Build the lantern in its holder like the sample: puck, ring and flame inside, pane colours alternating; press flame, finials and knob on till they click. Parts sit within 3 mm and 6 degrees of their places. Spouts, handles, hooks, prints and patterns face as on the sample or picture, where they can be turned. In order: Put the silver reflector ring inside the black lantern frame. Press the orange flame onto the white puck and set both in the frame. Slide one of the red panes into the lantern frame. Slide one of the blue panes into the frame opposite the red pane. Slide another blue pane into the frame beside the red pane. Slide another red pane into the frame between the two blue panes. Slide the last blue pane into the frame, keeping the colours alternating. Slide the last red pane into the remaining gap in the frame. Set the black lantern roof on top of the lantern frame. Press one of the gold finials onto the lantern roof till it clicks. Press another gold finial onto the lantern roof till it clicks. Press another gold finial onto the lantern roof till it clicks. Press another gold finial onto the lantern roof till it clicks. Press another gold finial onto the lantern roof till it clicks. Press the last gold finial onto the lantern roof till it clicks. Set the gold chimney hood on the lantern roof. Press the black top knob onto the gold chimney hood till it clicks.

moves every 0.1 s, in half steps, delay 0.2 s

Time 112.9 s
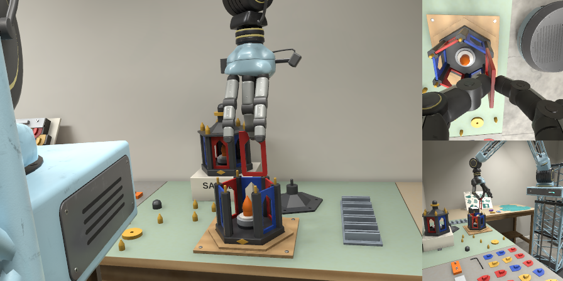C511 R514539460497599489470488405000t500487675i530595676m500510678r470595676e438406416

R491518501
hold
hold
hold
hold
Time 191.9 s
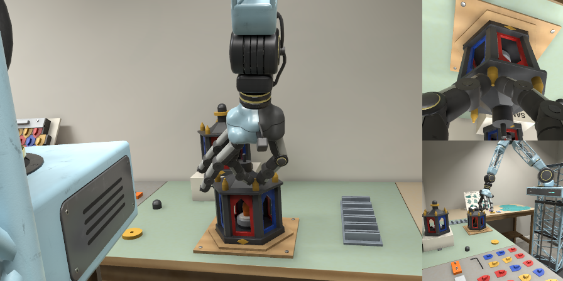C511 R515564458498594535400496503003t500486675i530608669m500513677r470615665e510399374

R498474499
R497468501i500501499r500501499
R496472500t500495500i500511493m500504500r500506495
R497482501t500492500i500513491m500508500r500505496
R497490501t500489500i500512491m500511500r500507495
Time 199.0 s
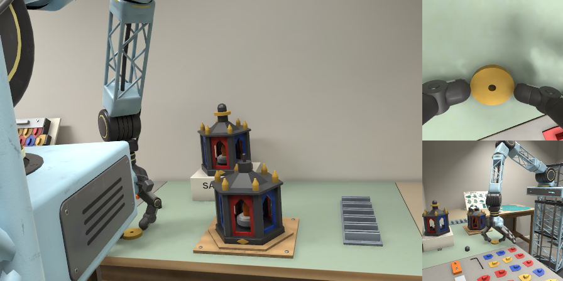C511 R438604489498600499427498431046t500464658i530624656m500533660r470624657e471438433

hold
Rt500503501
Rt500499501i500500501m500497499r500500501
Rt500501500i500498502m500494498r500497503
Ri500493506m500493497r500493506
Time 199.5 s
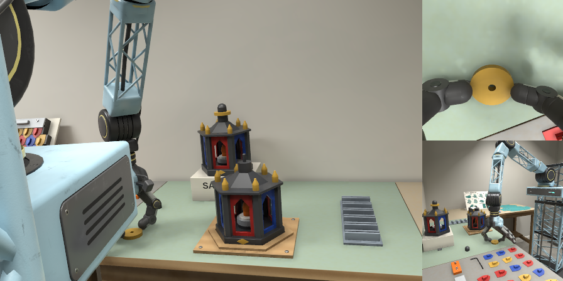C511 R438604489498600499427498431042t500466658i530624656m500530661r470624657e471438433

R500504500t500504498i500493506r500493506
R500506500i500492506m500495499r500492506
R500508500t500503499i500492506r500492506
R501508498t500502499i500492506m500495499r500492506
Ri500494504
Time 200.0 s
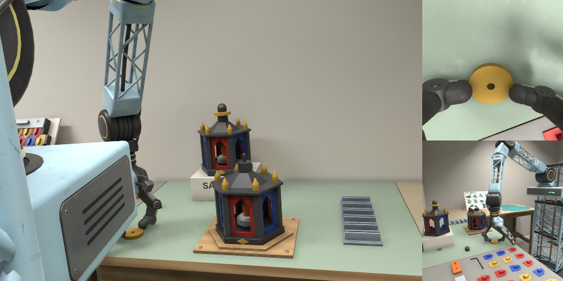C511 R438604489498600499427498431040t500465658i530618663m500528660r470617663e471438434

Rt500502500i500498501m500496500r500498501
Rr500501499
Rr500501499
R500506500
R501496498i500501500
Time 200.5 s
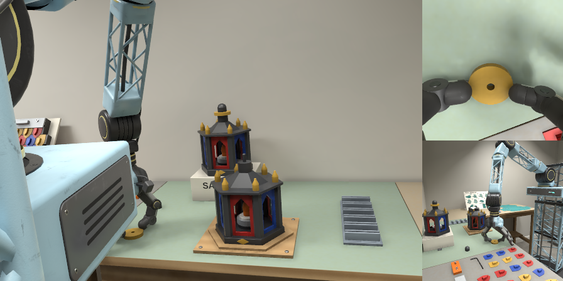C511 R438604489498600499427498431040t500465658i530611667m500528659r470611668e471439434

R503484499i500501499r500501499
R507458498500504500500i500502499r500502499
R514432497500506500500t500503499i500501500m500494498r500501500
R532412495500510500500t500504499i500494504m500493497r500494504
R548408490500516500500r500494504
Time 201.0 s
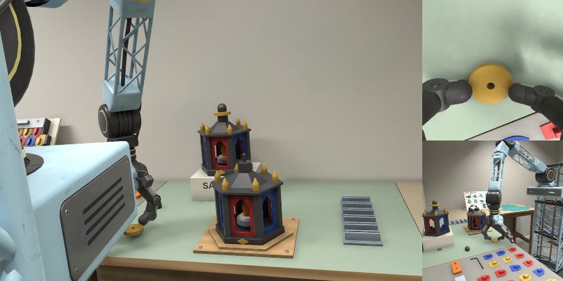C511 R439599489498600499426498433039t500465658i530613666m500528661r470613666e472436432

R566410488500522500500r500494504
R576416485500526500500i500493504m500493497r500494504
R582420485497528501500i500493504
R585424484497528501500
R587428483498530499500i500495502
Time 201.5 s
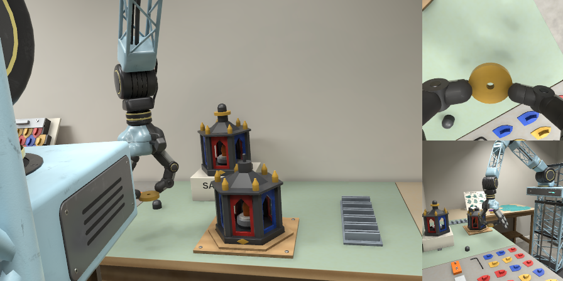C511 R453577486498600500416498446039t500465659i530604672m500527660r470605672e479419419

R588432481500530500500
R592436483500532500500i500497501
R598442483500532500500i500497501
R601450482498534499500
R603458480500536500500
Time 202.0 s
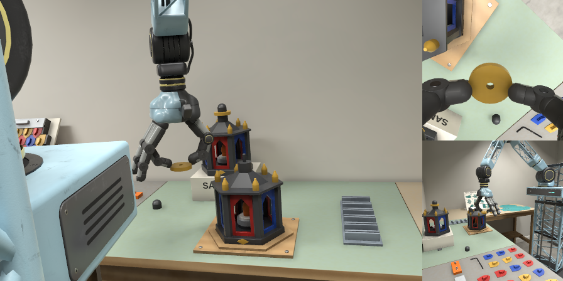C511 R476559481498600500404498471039t500465659i530597675m500527660r470603673e488407404

R606464479500536500500
R608470480500536500500
R596476482500532500500
R578484484500526500500
R548500490500518500500
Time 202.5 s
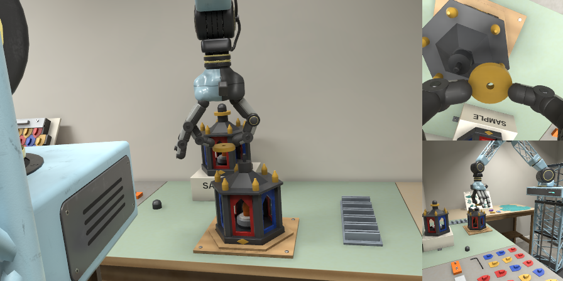C511 R502549477498600501400497502039t500465659i530595676m500527660r470603673e495401393

R525512494
R506514500498502499500
hold
hold
hold
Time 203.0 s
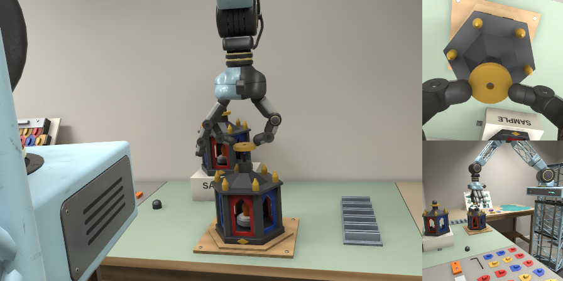C511 R511550475497600501401497512039t500465659i530595676m500527660r470603673e499402390

R497506501501500498500
R497512503
R495518502499500497500
R497518501
R500518500
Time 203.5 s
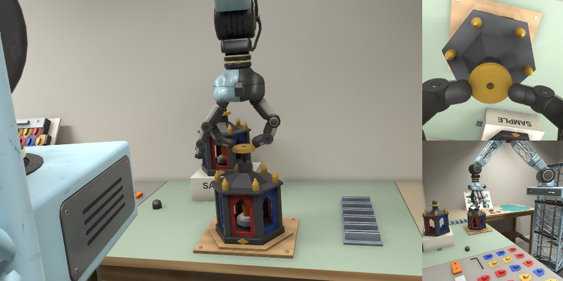C511 R510551475498600501401498512039t500465659i530595676m500527660r470603673e498402391

R500514500
R500508500
hold
hold
R500506500
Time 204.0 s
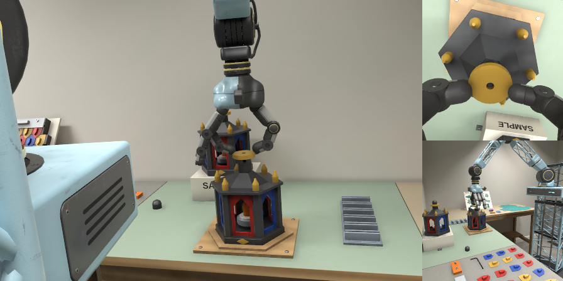C511 R510555476499600500401499512039t500465659i530595676m500527660r470603673e498404394

R500512500
R500516500
R500514500
hold
hold
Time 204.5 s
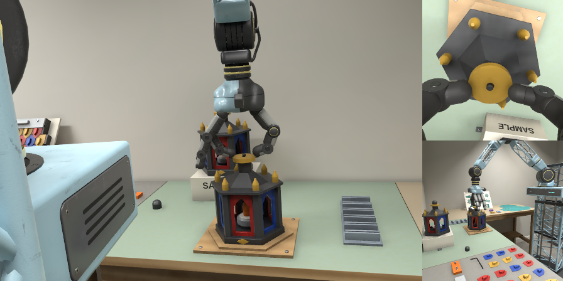C511 R510557476499600500401499512039t500465659i530595676m500527660r470603673e499405395

hold
Rt500502499m500496498
Rt500500499m500499500
Rt500499501m500501500
Rt500499502
Rt500498503m500502500
Rt500498504m500502500
Rt500495508i500502499m500506500r500501499
Rt500496507i500514493m500509505r500511492
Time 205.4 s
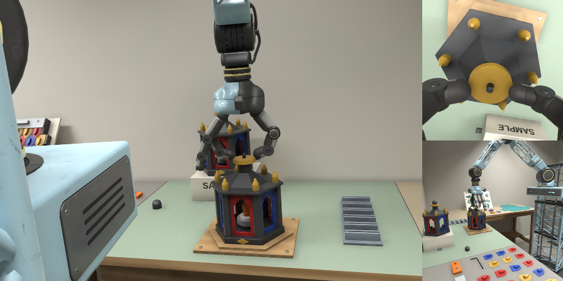C511 R510558476499600500401499512042t500463660i530595676m500528660r470603673e499406395

Rt500497505i500520489r500517488
Rt500498501i500517490r500515489
Rt500498499i500515489r500512491
Rt500501496i500511491r500507494
Rt500502495i500508493
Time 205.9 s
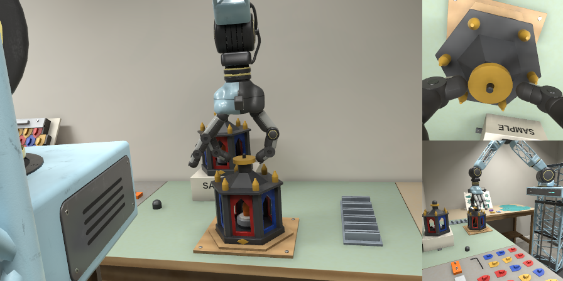C511 R510558476499600500401499512056t500458668i530612667m500537665r470617663e499406395

Ri500505496r500502498
R500494500
R500484500
R500474500t500496505m500504506
R500470500t500495507m500505508
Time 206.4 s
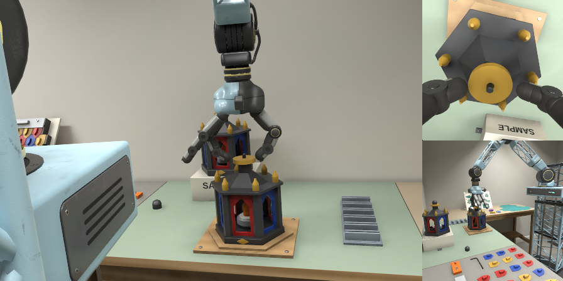C511 R510558476499600500401499512055t500460664i530625657m500538665r470624657e499406395

R500476500m500504506
R500488500
Rt500500501
hold
hold
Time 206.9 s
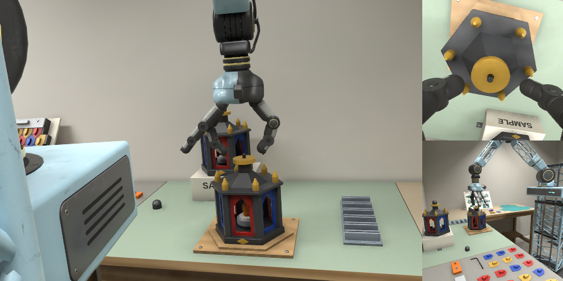C511 R510552476499600500401499512066t500454671i530625657m500543673r470624657e498403393

hold
Rt500493503m500506503
Rt500477508m500522507
Rt500466508m500531507
Rt500461502m500537502
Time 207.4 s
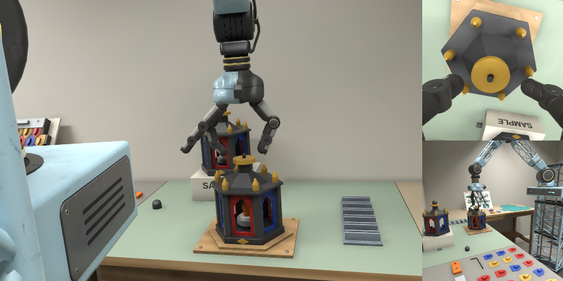C511 R510552476499600500401499512073t500451672i530625657m500547675r470624657e498403393

Rm500527498
hold
Rt500493498
Rt500498499
Rt500501499m500498500
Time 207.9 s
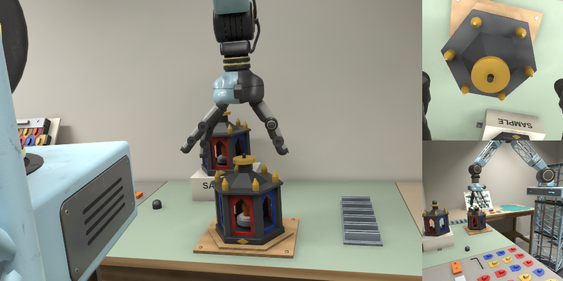C511 R510552476499600500401499512152t500409677i530625657m500590678r470624657e498403393

R500496500t500505499m500494500
R498492499t500507499m500491500
R498484499t500509500m500490500
R497478501t500510500m500490500
R490474509500496500500t500510500m500490500
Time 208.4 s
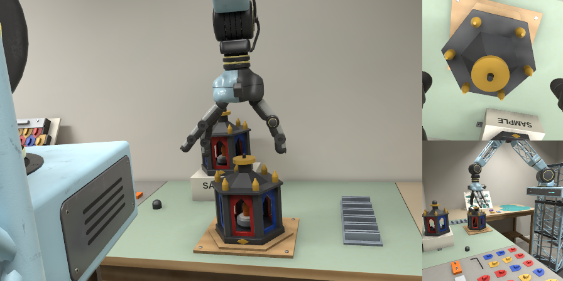C511 R510551475499600500401499512145t500414676i530625657m500582678r470624657e497402392

R483476517500492500500t500508500m500490500
R471490526500490500500t500506500m500490500
R464508534500486500500t500506500m500489500
R460522539500484500500t500507500m500489500
R460528540500484500500t500508500m500489500
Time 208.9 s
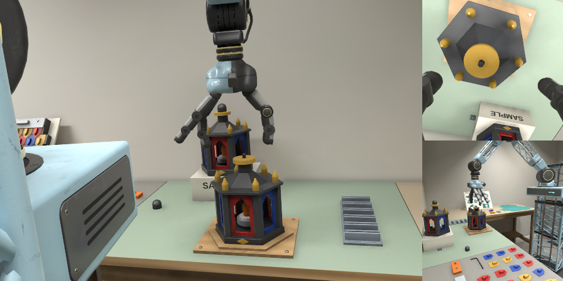C511 R506547479499600500400499507116t500426676i530625657m500566678r470624657e496401392

R460528539500484500500t500508500m500489500
R458528538500484500500t500509500m500488500
R458530538502484501500t500509500m500488500
R458530538502484501500t500509499m500488500
R458530538500484500500t500509499m500489500
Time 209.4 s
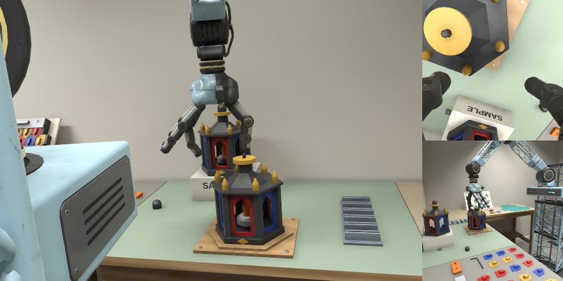C511 R496553489499600500400499492088t500437676i530625657m500549678r470624657e494408401

R460528540500484500500t500509500m500489500
R458530538500484500500t500509500m500489500
R460528539502484501500t500510500m500494500
R458528538502484501500t500511500m500496500
R458528538502484501500t500512500m500498500
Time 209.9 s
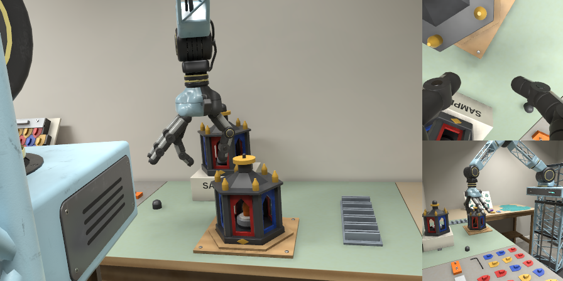C511 R485561499498600499402498478059t500450676i530625657m500532678r470624657e492416410

R460530539500484500500t500512500
R460530539500484500500t500504500m500498500
R460528540500484500500t500502499i500497502m500494498r500498502
R458528538502484501500t500502500i500499500m500500499r500501500
R458528538503484499500t500505500i500501499m500501500
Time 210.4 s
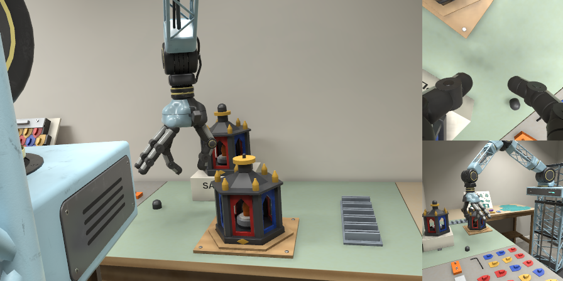C511 R475569509498600499407498465042t500463676i530625657m500529678r470624657e489425419

R458530538503484499500m500503501
R458530540500484500500t500501500m500500501
R458528538500484500500t500503499i500497503m500495499r500499501
R461528537500484500500t500502500i500500501m500501500r500501499
R458528538502484501500m500502500r500501499
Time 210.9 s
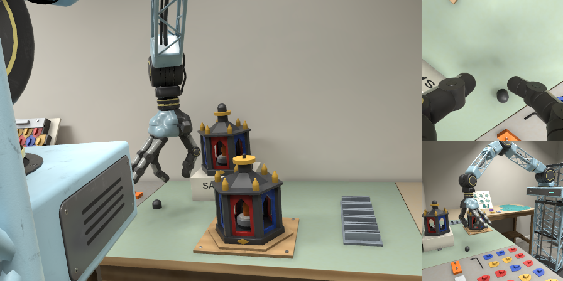C511 R464576519498600499413498451038t500467676i530625657m500528678r470624658e484436428

R458530538502484501500
R460530539500484500500
R461528537500484500500i500501499
R463526536500486500500r500502498
R467524531502488501500
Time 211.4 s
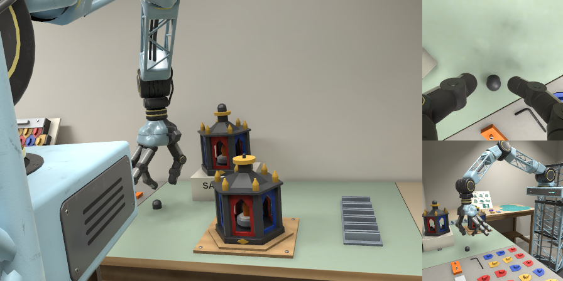C511 R454583529498600498420497440037t500469676i530624658m500529678r470623658e478448436

R474522524502490501500
R482522515502492501500
R488522508
R496516505
R499510502
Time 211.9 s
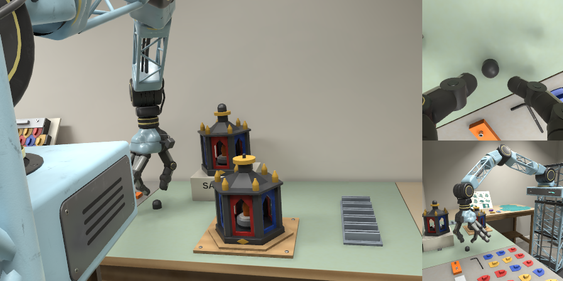C511 R447590535498600498427497432037t500469676i530623658m500529678r470623659e473458441

hold
hold
hold
R502508501501500498500
R502516501
R502526501
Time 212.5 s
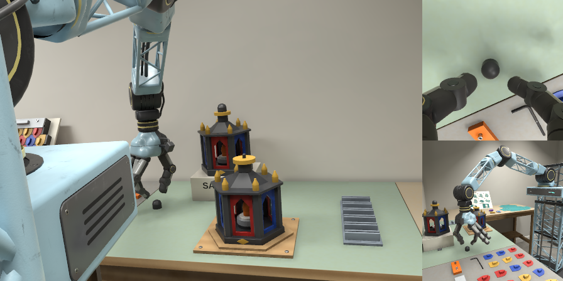C511 R447591535498600499427497432037t500469676i530623658m500529678r470623659e472460441

R502530501500498500500t500502500m500499500r500502498
R500528500t500505500m500496500
R498520499
R498510499t500505500m500496500
Rt500505500m500496500
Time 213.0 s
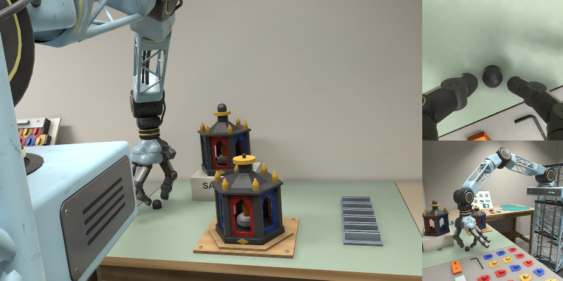C511 R448597535498600499427498432034t500470676i530623658m500528678r470622659e472464443

Rt500505500m500496500
Rt500505500m500496500
Rt500505500m500496500
Rt500501499i500501499m500497499
Rt500504498i500499501m500492497r500500499
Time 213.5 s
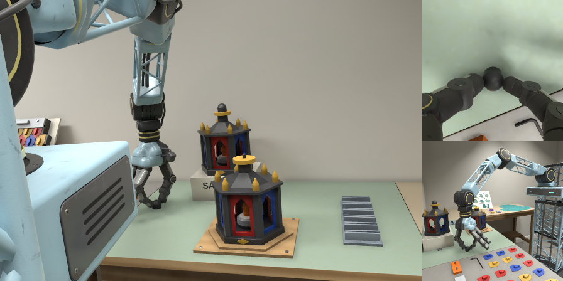C511 R447599535499600499427498432022t500477676i530623658m500522678r470622659e471465443

Rt500508497i500495504m500486495r500496503
Rt500509497i500491507r500493506
R503494499t500509497i500492507m500487495r500494505
R503484497500502500500t500510497i500492506r500495503
R512466490500508500500i500492506r500495503
R526448476500518500500t500509497i500495504
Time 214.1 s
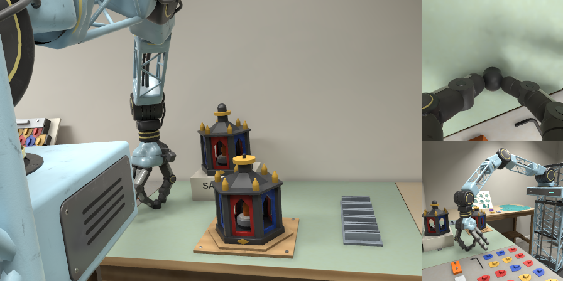C511 R448599535499600499427498432019t500478676i530616665m500520677r470614666e472465443

R545432459500528500500
R557422444500534500500
R563420438499538502500
R566418437497542501500
R566420437497542501500
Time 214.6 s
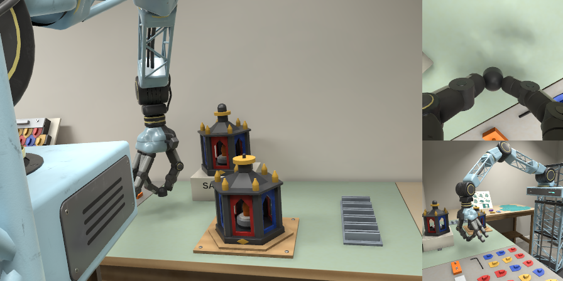C511 R455585528499600500416499445018t500479676i530607671m500520677r470603673e477448436

R565422439497542501500
R568428438498542499500
R568434438498542499500
R564440436497540501500
R566444437499540502500
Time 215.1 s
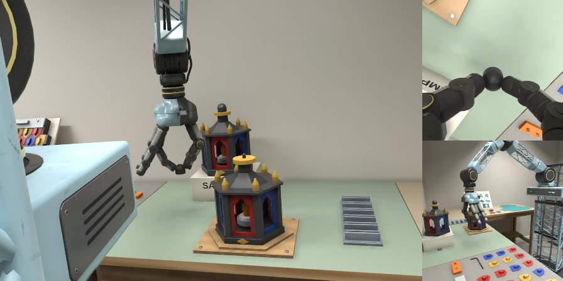C511 R472566512498600500402498479018t500479676i530607671m500520677r470603674e484425421

R565450439499540502500i500501499r500505497
R565454439498542499500
R566460437498542499500
R565466439498542499500
R566468437499540502500
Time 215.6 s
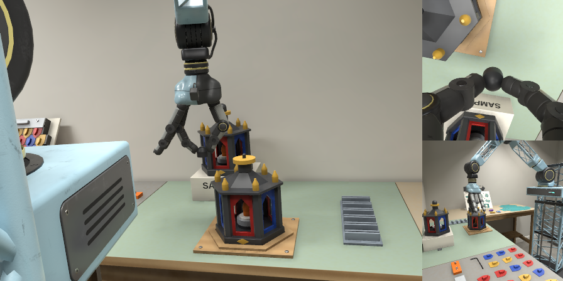C511 R488552496498600501401498515018t500479676i530604673m500520677r470605672e487409406

R565470439499540502500
R563472440498538499500
R556476446498534499500
R540488461500526500500
R525506477500516500500
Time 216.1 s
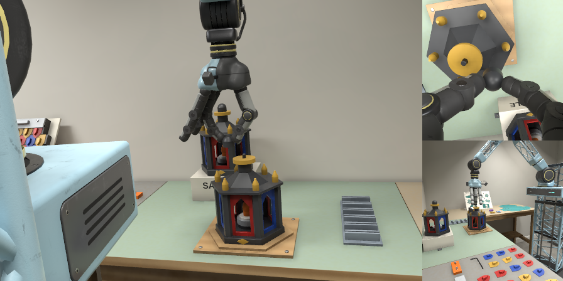C511 R505544480498600502413498549018t500479676i530603674m500520677r470607671e489399394

R510514489
R501510498498502499500
R500502500
hold
hold
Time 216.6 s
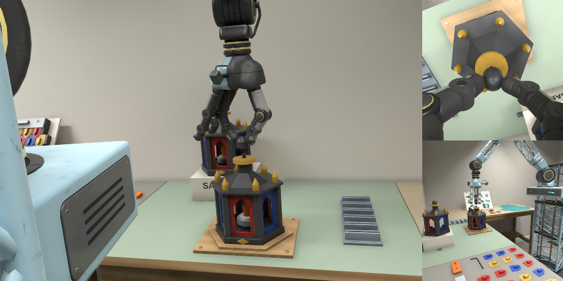C511 R511544475498600502420498560018t500479676i530603674m500520677r470607671e489397391

hold
R500506500
R501514498
R503520499
R503520499
